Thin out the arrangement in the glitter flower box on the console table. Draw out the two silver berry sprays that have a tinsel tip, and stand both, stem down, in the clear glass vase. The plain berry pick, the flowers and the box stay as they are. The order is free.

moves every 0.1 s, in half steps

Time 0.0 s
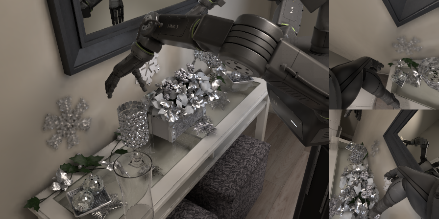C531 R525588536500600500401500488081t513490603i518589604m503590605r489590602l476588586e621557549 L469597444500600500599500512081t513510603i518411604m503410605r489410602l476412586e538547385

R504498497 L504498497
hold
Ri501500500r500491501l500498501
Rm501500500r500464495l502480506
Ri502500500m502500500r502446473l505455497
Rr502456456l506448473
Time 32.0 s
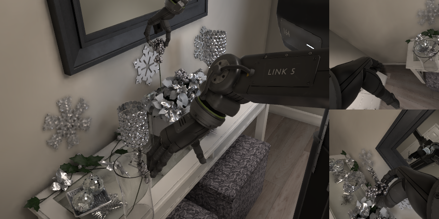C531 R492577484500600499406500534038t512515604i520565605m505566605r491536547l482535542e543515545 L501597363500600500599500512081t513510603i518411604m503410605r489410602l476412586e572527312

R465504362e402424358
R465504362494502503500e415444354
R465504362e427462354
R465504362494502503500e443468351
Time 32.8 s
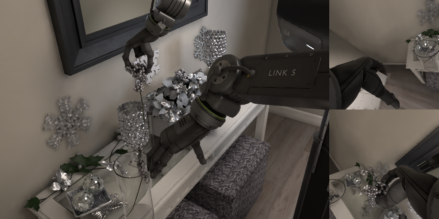C531 R478579438498600495407500537038t512515604i520565605m505566605r491536547l482535542e520502497 L501597362500600500599500512081t513510603i518411604m503410605r489410602l476412586e573527312

R466504366494502501500t502515498e480534378
R467504372494502503500e487540385
R472504389494502503500e494540400
R480502414
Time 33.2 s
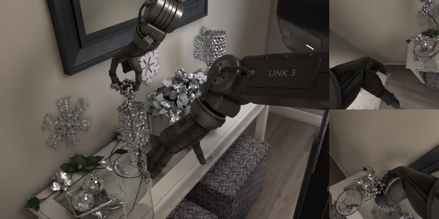C531 R472580416498600494408500539038t513515605i520565605m505566605r491536547l482535542e518507477 L501597362500600500599500512081t513510603i518411604m503410605r489410602l476412586e573527312

R487500445
R493498473
hold
hold
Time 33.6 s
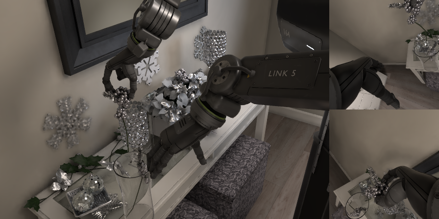C531 R470580409497600493408500539038t513515605i520565605m505566605r491536547l482535542e518510471 L501597362500600500599500512081t513510603i518411604m503410605r489410602l476412586e572527312

hold
R503498504498500500500
hold
hold
R501518504
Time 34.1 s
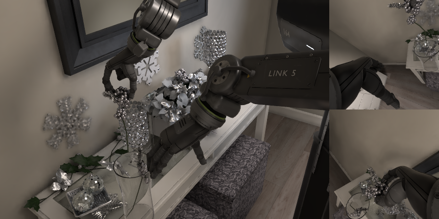C531 R470580409497600492408500539038t513515605i520565605m505566605r491536547l482535542e518510471 L501597362500600500599500512081t513510603i518411604m503410605r489410602l476412586e573527312

R501540504
R500570502
R500590502498500500500e483572493
R500606502
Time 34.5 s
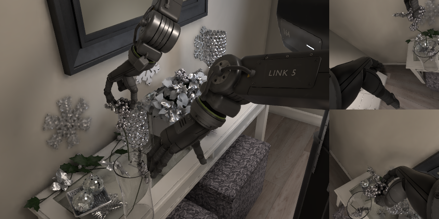C531 R470590409497600492408501539038t513515605i520565605m505566605r491536547l482535542e516517470 L501597362500600500599500512081t513510603i518411604m503410605r489410602l476412586e573527312

R501614504498500498500e485596494
R501616504e490598491
R501616504e495610497 Le498498500
R501612504e502610498
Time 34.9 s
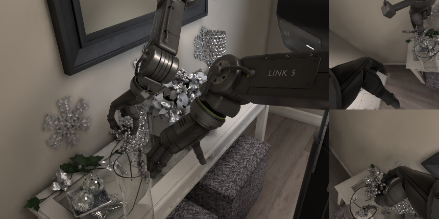C531 R469609409498600491408502539038t513515605i520565605m505566605r491536547l482535542e514532469 L501597362500600500599500512081t513510603i518411604m503410605r489410602l476412586e573527312

R502606502498500500500e508608497
R503596504t500515497m501493499e512602496
R502584502e518596499
R503570504e520584499
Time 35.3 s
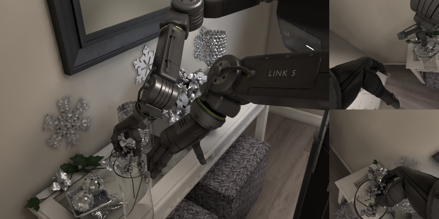C531 R469624409499600491408502539039t512515605i520565605m506566605r491536547l482535542e516550469 L501597362500600500599500512081t513510603i518411604m503410605r489410602l476412586e573527312

R503558504e522574498
R503548504e520560497
R503540504e517552495
R503526504e513534496
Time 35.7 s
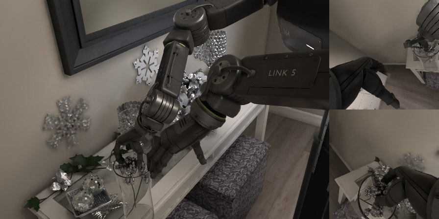C531 R469635409499600491408502539038t512515605i520565605m506566606r491536547l482535542e519560469 L501597362500600500599500512081t513510603i518411604m503410605r489410602l476412586e573527312

hold
hold
R502500502
hold
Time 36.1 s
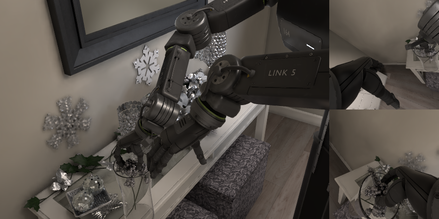C531 R469637409498600490408502539038t512515605i520565605m506566606r491536547l482535542e520562469 L501597362500600500599500512081t513510603i518411604m503410605r489410602l476412586e572527312

Rt502515497m499492498
Rt501508499i500496499m500496499
Rt499500500i500499500m501500500
Rt500499500i500501500m501501500
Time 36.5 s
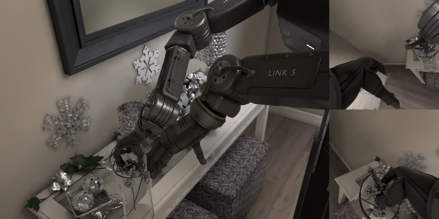C531 R469637409498600490408502539041t512513605i520565605m506567606r491536547l482535542e520563469 L501597362500600500599500512081t513510603i518411604m503410605r489410602l476412586e572527312

Rt500499500i500502500m500502500
Rt500499500i500503500m500503500
Rt500498500i500503500m500504500
Rt500493500i500505500m499508500r500500502l500500502
